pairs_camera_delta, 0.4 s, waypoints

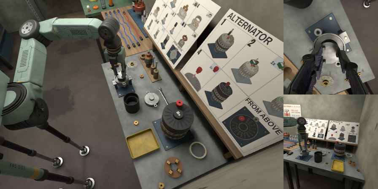R -117 -117 770, 4 57 82, -99 -11 12, 32. Base. Camera 679, -4 -57 -82

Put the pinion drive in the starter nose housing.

position x=+0 y=+5 z=+8 grip=-10 | base forward=+0 left=+0 turn_left=+0.0
